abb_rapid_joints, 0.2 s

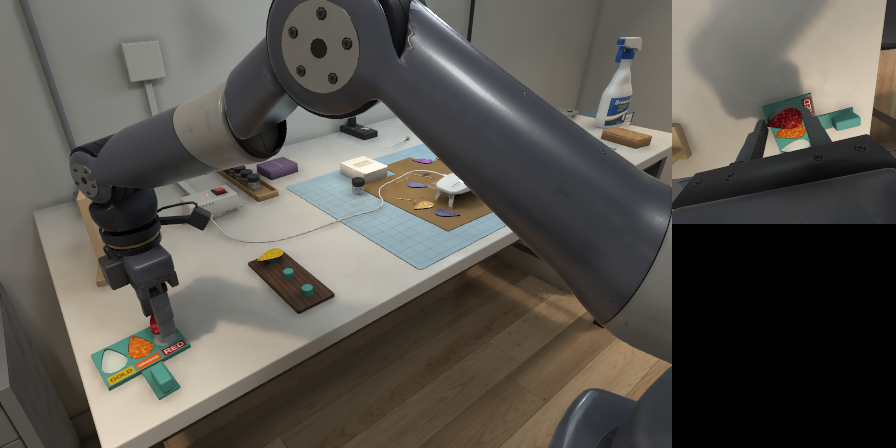R joints -5 64 46 0 70 112, 678 53 788, 0 0 -100, -96 29 0, 50. Torso joints 416. Base. Camera 207 324 1193, 46 -74 -49, -86 -51 -3
MoveAbsJ [-4.9,64.1,46.1,-0.1,69.9,112.1], vmax, fine, tool0;
g_MoveTo 49.9;
Set_torso [415.5];
Set_base [0.0,0.0,0.0];

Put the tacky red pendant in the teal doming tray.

MoveAbsJ [-4.9,64.6,46.2,-0.1,69.3,112.0], vmax, fine, tool0;
g_MoveTo 47.1;
